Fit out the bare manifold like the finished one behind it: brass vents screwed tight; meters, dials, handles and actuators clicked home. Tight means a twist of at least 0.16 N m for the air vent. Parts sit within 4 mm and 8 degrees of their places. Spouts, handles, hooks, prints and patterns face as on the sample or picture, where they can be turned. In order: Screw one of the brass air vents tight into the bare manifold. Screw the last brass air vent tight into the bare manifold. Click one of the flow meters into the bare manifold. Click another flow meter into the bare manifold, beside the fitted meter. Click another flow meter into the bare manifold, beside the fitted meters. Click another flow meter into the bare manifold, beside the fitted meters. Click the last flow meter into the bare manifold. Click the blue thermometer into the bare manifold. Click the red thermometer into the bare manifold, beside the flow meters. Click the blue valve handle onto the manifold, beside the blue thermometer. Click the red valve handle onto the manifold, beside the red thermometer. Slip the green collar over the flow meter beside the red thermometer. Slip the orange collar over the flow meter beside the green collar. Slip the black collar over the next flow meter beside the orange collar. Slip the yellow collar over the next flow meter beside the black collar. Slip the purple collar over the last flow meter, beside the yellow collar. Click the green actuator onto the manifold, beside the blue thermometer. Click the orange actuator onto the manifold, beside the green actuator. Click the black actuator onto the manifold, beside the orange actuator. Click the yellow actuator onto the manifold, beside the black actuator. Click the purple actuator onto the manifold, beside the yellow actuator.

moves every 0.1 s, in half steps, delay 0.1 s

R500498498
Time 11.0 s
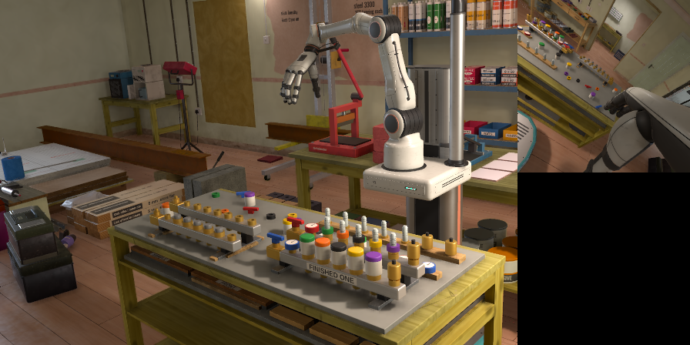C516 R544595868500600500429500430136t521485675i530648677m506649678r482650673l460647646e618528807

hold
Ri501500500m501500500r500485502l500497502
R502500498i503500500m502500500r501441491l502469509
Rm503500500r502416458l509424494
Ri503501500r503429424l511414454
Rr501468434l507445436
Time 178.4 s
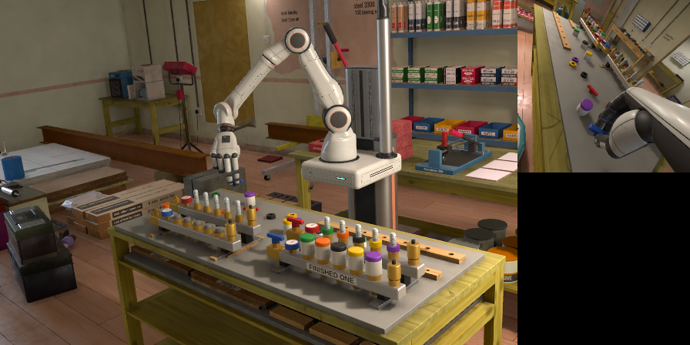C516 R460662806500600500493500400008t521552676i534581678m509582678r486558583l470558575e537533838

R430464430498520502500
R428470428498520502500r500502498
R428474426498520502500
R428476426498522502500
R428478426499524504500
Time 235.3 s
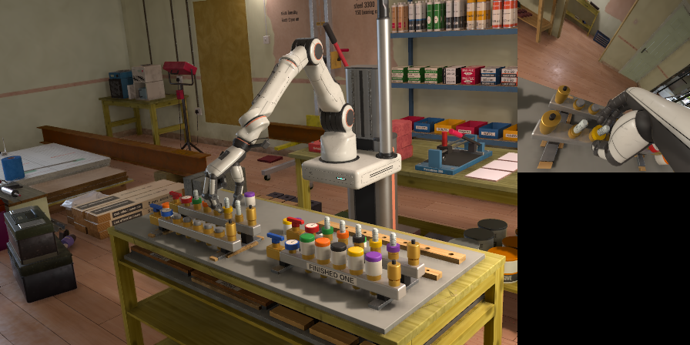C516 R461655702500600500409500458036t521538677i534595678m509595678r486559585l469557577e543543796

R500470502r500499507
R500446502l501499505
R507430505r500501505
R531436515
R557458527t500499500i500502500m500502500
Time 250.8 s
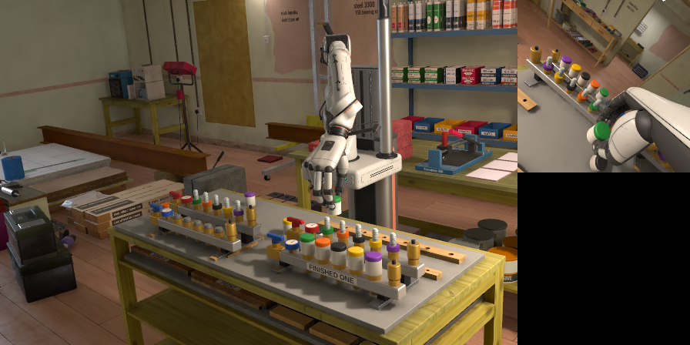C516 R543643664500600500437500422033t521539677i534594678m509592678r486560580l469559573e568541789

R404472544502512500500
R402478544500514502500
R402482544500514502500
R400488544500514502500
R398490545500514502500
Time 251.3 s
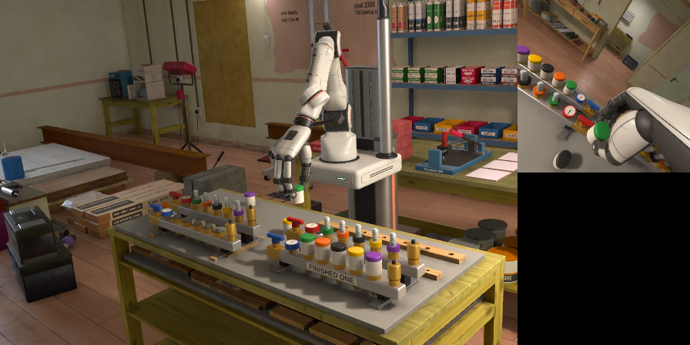C516 R516636675501600500428500431033t521539677i534594678m509592678r486561579l469559573e561537796

R400490546500514502500
R398490547500514502500
R400490544500514502500
R400490544500514502500
R400490544500514502500
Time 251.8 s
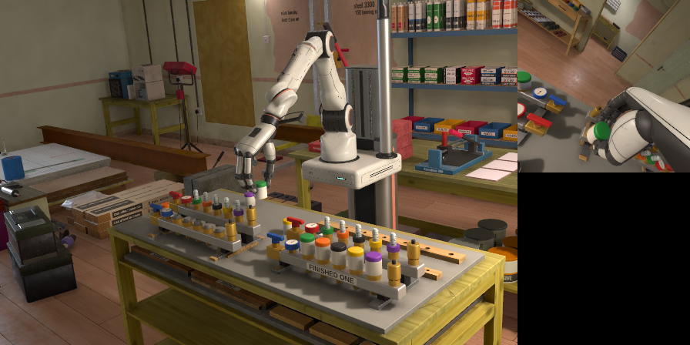C516 R487634687500600500419500441033t521539677i534594678m509592678r486561579l469559573e554537799

R398490547500514502500
R398492545500514500500
R400492544500514502500
R402494544500512502500
R400496546500512502500
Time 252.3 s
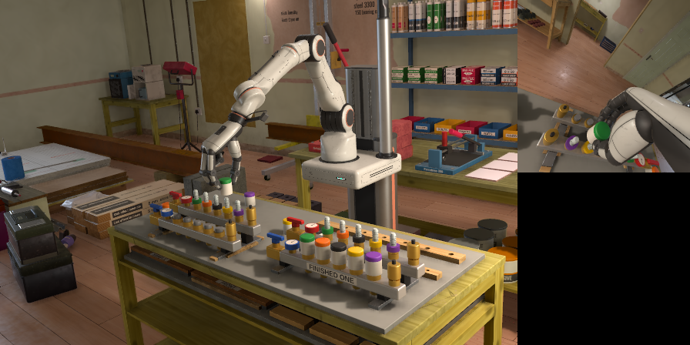C516 R459633698501600500412501452033t521539677i534594678m509592678r486561579l469559573e544540799

R402502544500512502500
R402508544500512502500
R400516544500512502500
R407526541498510502500
R419542537498508502500
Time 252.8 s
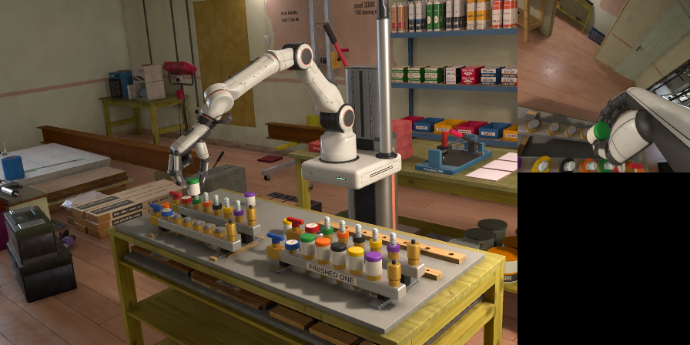C516 R431635710501600501408501462033t521539677i534594678m509592678r486561579l469559573e531547797

R434556531501506504500
R460554518501504504500
R487540506
R500520502
R502510502
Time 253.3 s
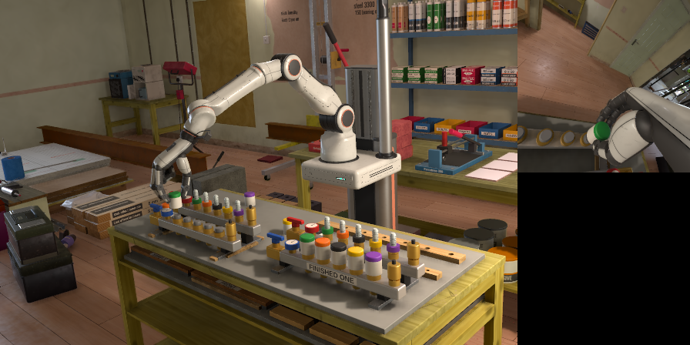C516 R416648716501600501406501466033t521539677i534594678m509592678r486561579l469559573e522555796

hold
hold
hold
hold
hold
R504498499
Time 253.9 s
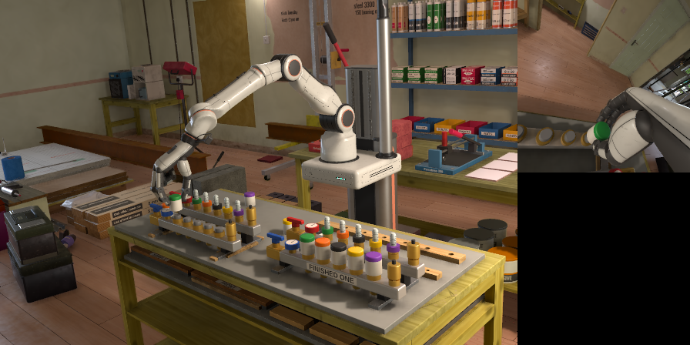C516 R416649716500600501406500466033t521539677i534594678m509592678r486561579l469559573e522555795

hold
hold
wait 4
R500502502
R500510502
R500516502
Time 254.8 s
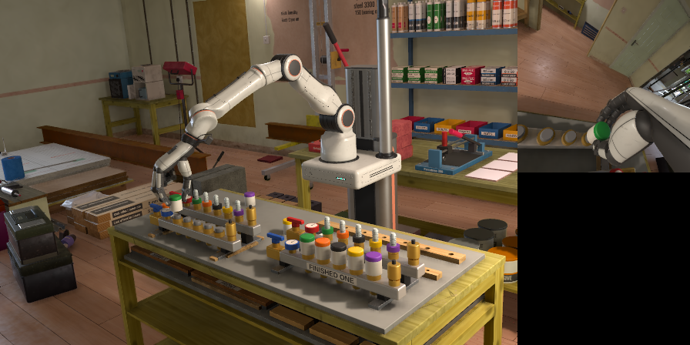C516 R416650716500600501406500466033t521539677i534594678m509592678r486561579l469559573e522556795

R500518502
R500516502
R500514502
R502508502
R502502502
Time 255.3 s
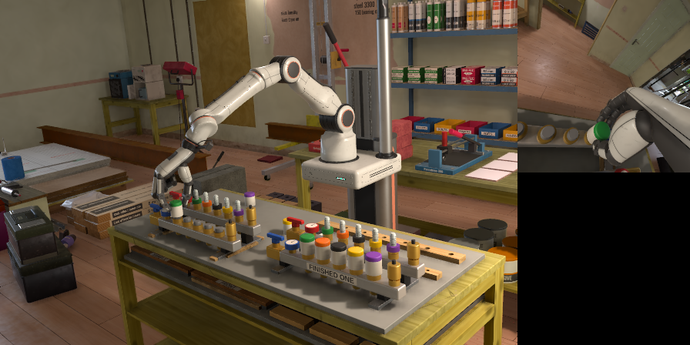C516 R416655716500600501406500466033t521539677i534594678m509592678r486561579l469559573e521557794

hold
Rt503523494m499491497
hold
hold
R500504502t504533489i497481494m500486494
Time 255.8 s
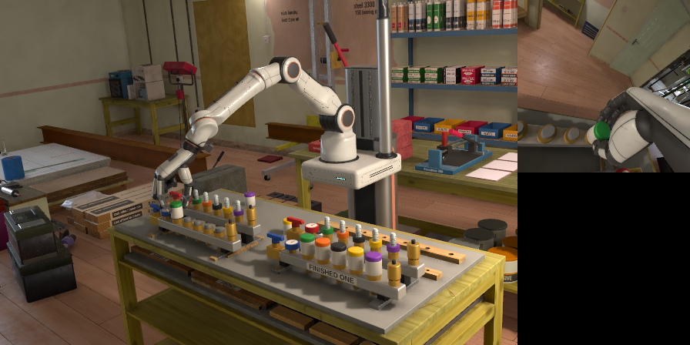C516 R416656716500600501406500466033t521539677i534594678m508592678r486561579l469559573e521557794

R502510502t505537488i497479494m500485494
R503514504t505538487i497478494m500484494
R503514504i497478493
R503518504i496478493
R504524501
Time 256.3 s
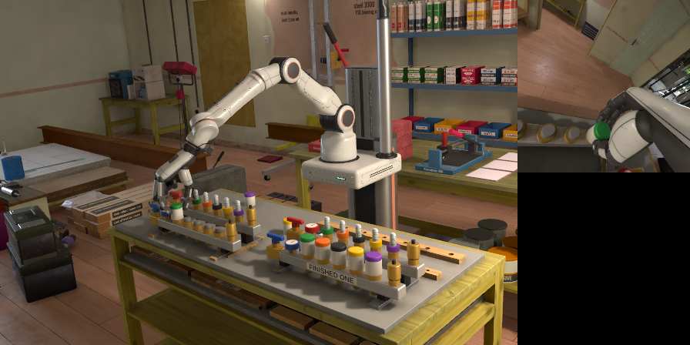C516 R416657716499600500406499466032t521539676i535594678m509592678r486561579l469559573e520558794

R505528503
R505530503t504538487i497480494m499484493
R505532503
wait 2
R505518503
R502506502
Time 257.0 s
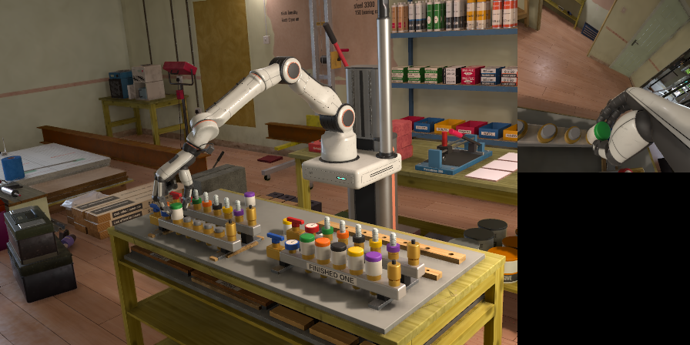C516 R416657716499600500406499466032t520540676i534594678m509591677r486561579l469559573e520558794

R502498502
R502492502
hold
hold
R502494502t502520495i498490497m500492497
R502496502t500499500i500499500m500499500
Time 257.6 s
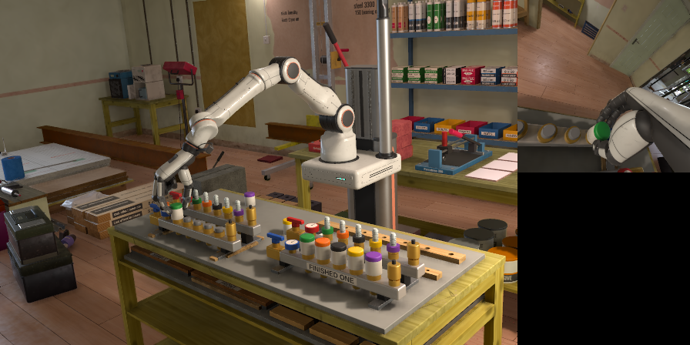C516 R416657716500600501406500467032t520539677i534594678m509592677r486561579l469559573e521558794

Ri500501500m500501500
Rt500499500i500501500m500501500
Rt500499500i500502500m500502500
Rt500498500i500502500m500502500
Rt500495499i499504499m500506499r500498505l501498503
Rt501497499i499502499l501496505
R500500502t501498500m500503500r500497510l501497507
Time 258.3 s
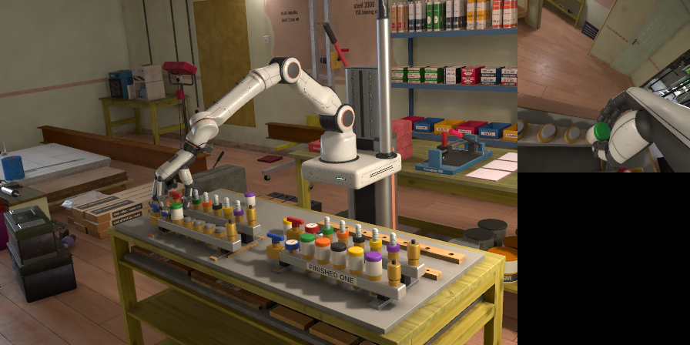C516 R416657716500600501406500466041t520535677i534598679m509596678r486560580l469559573e521558794

R500498502
R500488502r500500505
R500474502t500501500r500500503l500500502
R499454508500502500500r500500503l500500502
R495440521500504500500t500499500i500502500m500502500l501500502
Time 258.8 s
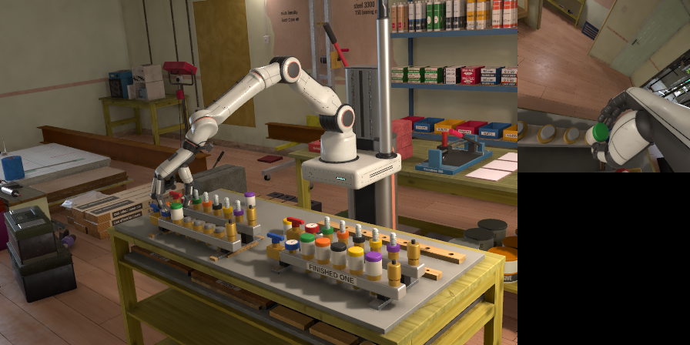C516 R416654716500600501406500466045t521533677i533599678m509599678r486558591l469556581e521557795

R486450551498512500500r500500502l501500503
R477476583500520498500i500501500
R471492598500522498500
R470494602500522500500
R471498598502522500500
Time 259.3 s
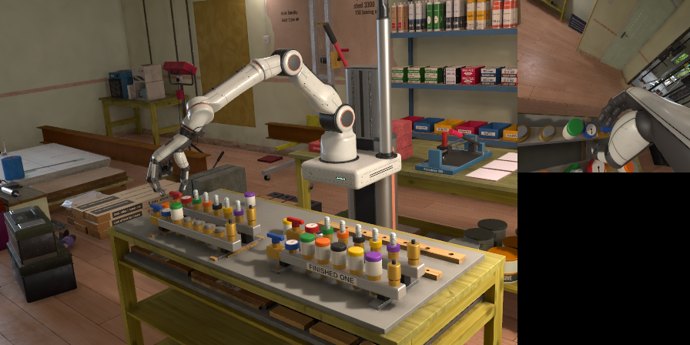C516 R411645732500600500402500479047t521532677i533601678m509601678r486558594l470555584e523551802

R471500598502524500500
R471506598500524500500
R473512597500524500500
R473528595502524500500
R475542585502522500500
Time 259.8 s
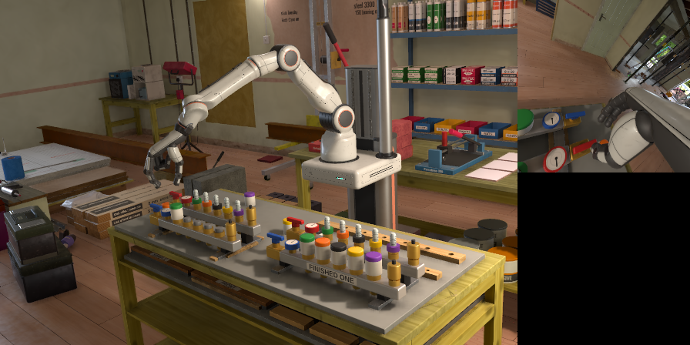C516 R403646759500600499400500501047t521532677i533601678m509601678r486558594l470555584e522547810

R480560568502520502500
R489568544502514502500
R496556523502508502500
R499542508
R502520502
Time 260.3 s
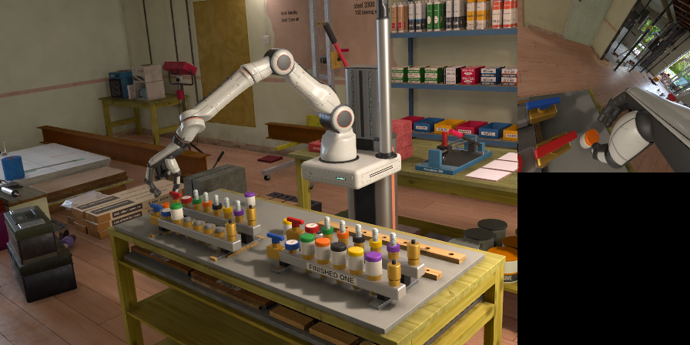C516 R397661775500600499401500517047t521532677i533601678m509601678r486558594l470555584e516552813

R504508499
hold
R502498500
hold
hold
hold
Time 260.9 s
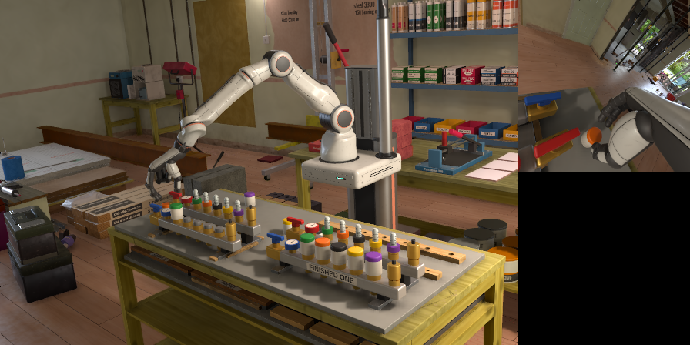C516 R397665775500600500401500517047t521532677i533601678m509601678r486558594l470555584e515553812

R500506502500502500500
R500516502
R502532500
R502540500
R502536502
R502520502500500500500
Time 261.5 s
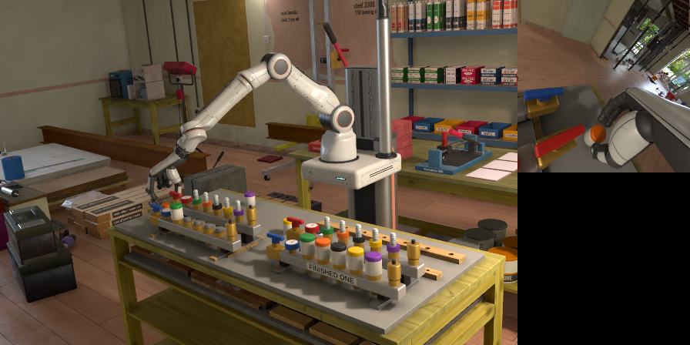C516 R397671775500600500402500518047t521532677i533601678m509601678r486558594l470555584e512555811

R504510501
R502504500t500503500i500498500m500497500
Rt500505500i500496500m500495500
R500500502t500505500i500496500m500495500
Rt500505500i500496500m500495500
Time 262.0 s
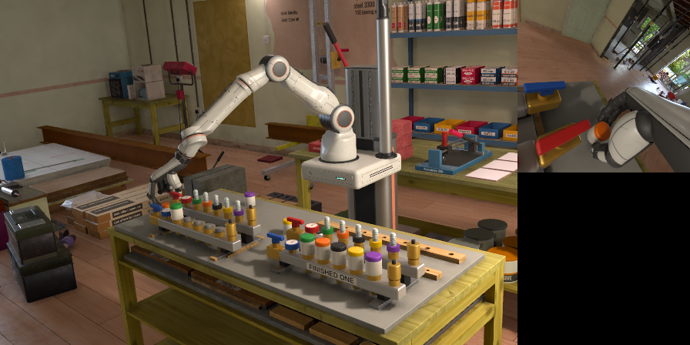C516 R397675775500600500402500518043t521535677i533599678m509599678r486558594l470555584e511557810

R502500502t500504500i500496500m500495500
R502500500t500499500i500501500m500495500
R502502500t500503499i500499499m500499499
Rt501513497i499495499m500496498r500500497l500500498
Rt502522495i499490498m500493497r500500496l501500496
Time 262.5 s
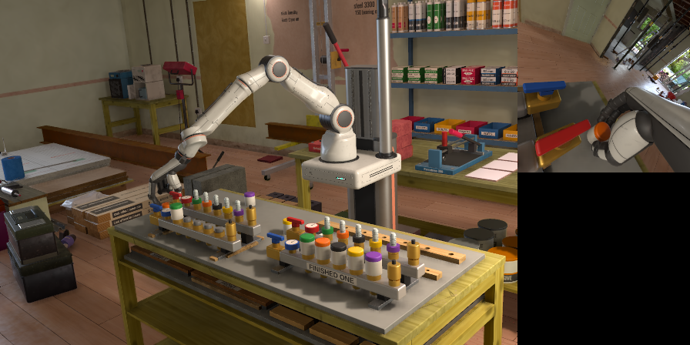C516 R397675775500600500402500518037t521537677i533596678m509593678r486558594l470555584e511557810

Rt502519495i499491498m500492497r500500496l501501496
Rt502520495i499490498m500491497r499500496l501501496
R502498502t502520494r499500496l501501496
R502486502r500500496
R502470500500498500500r500501496l500501497
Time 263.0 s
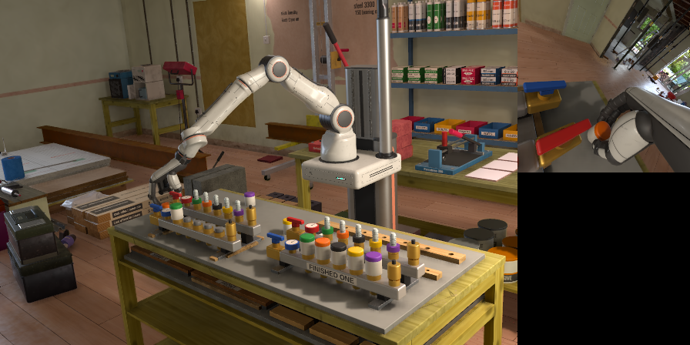C516 R397675775500600500402500518033t521540676i534595678m509594677r486557588l470557578e511557810

R500440500500492500500i498489497m499490497r500501496l500501497
R502414498500488500500
R503398495500486500500r500501496l500501497
R507394491500482500500
R509394480500482500500
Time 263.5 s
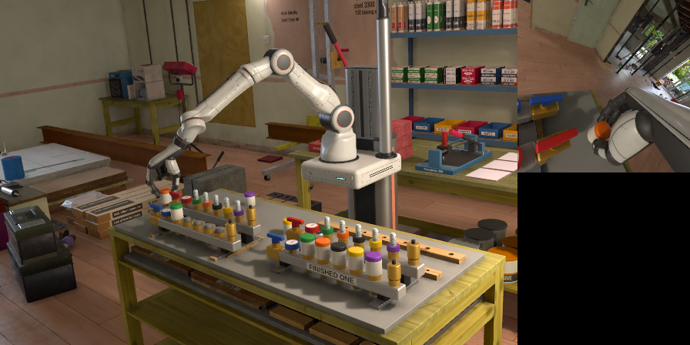C516 R398658774500600500401500510033t521540676i533596678m508593678r486558582l470558574e517550813

R516404463500482498500i499489497r499502499l500501499
R528442435500482498500
R537478413498482500500
R543498400500482500500
R543498402500484500500
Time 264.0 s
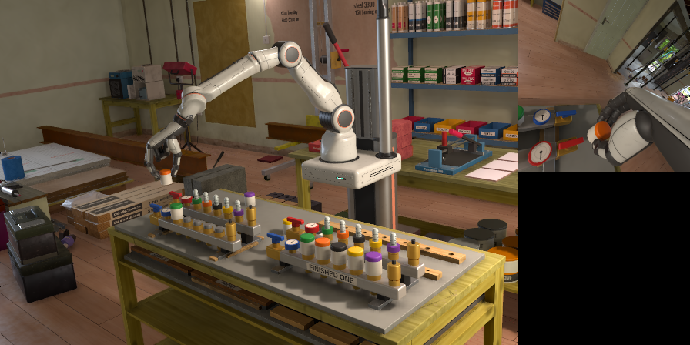C516 R403639760500600500400500492033t521540676i534595678m508593678r486560580l469559572e524545813

R545498400498484498500
R543498402498482498500
R543498400498482500500
R543498400498482500500
R543498402498482500500
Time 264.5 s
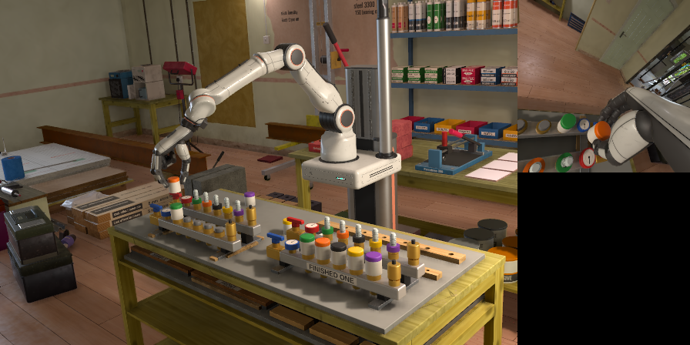C516 R415639733500600501403500476033t521540676i534595678m508593678r486560580l469559572e526547804

R543502404498482500500
R537518417498484500500
R530534432498484500500
R516542461498490498500
R506536487498494498500
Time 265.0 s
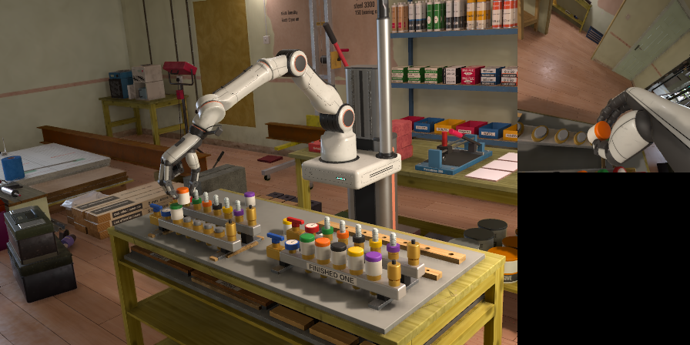C516 R425643708500600501408500461033t521540676i534595678m508593678r486560580l469559572e527553794

R500522502
R501508504
hold
R501498504
hold
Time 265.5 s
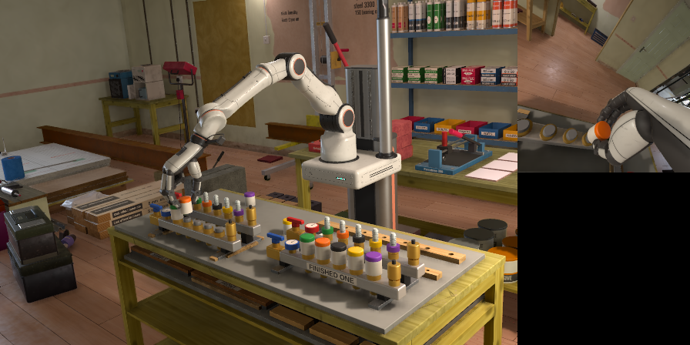C516 R426649706500600501409500458033t521540676i534595678m508593678r486560580l469559572e526555793

hold
hold
Rt501519495r500501499
hold
R500498502
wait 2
R500496502
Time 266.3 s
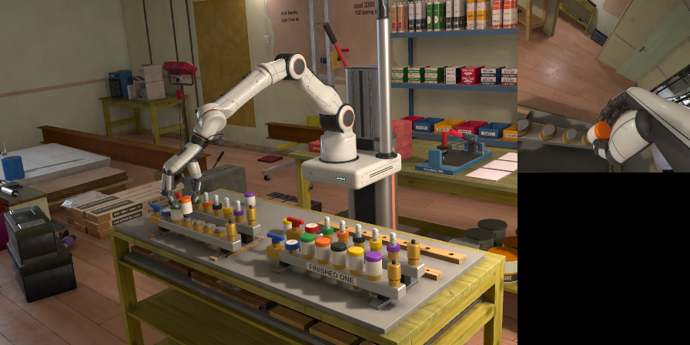C516 R426649706500600500409500458033t521540676i534595678m508593678r486561579l469560572e526555793

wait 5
R500504502
R501512504
R501518504
R500518502
R500520502
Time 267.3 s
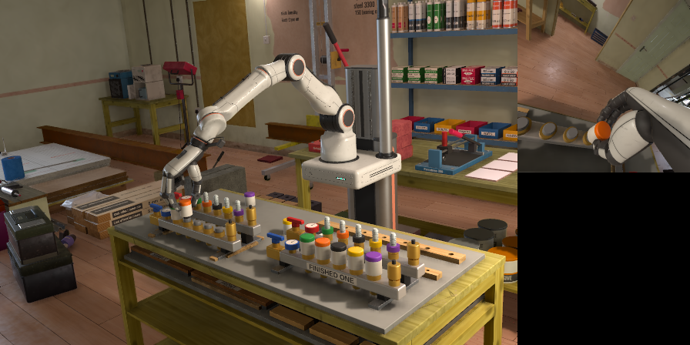C516 R426652706500600500409500458033t521540676i534595678m508593678r486561579l469560572e525555792

R500518502
R500510502
R502502502
hold
hold
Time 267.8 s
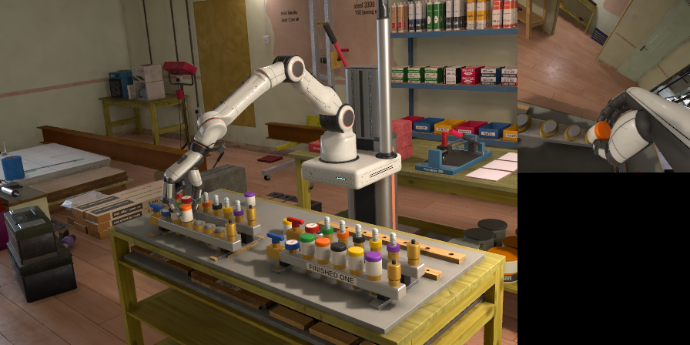C516 R426656706500600500409501458033t521540676i534595678m508593678r486561579l469560572e524556792

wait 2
R500504502t502529491i498484495m500486494
R501512504t503533489i498482494m500484493
R503514504t503534488i498481494m500483493
R503514504t503535488m499484494
R503518504
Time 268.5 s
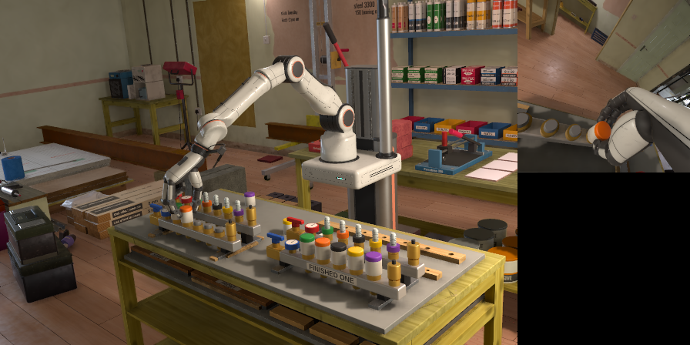C516 R426658706500600500409500458032t521540676i534594677m509593677r486561579l469560572e524557791

R503524506500500500500
R503528506
R503532506t504536488i497483496m500484494
hold
hold
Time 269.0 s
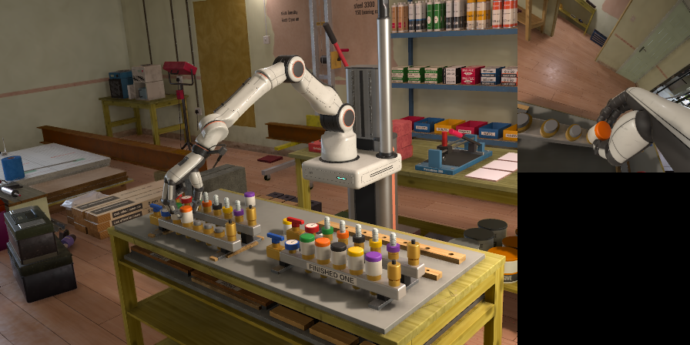C516 R426658706499600499409499458031t520540676i534594678m509592677r486561579l469560572e524557791

R501520504
R501508504
R501500504
R500494502
R500494502
hold
